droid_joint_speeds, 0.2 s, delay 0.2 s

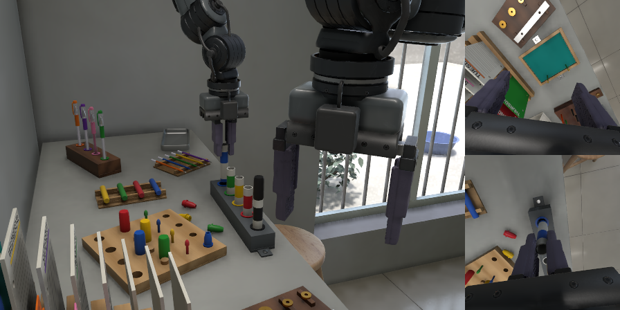R joints -29 69 -58 111 -2 -40 36, 26 -352 118, 0 0 -100, -69 72 0, 17. L joints 15 -9 -29 77 -6 -95 36, 463 -13 239, 0 0 -100, 0 100 0, 94. Torso joints 698. Base. Camera 860 63 442, -85 -40 -34, -43 90 1

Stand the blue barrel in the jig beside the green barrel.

[0.02, -0.05, 0.00, -0.08, -0.01, 0.03, -0.02, 0.90, 0.00, 0.00, 0.00, 0.00, 0.00, 0.00, 0.00, 0.00, 0.000, 0.000, 0.000, 0.00]
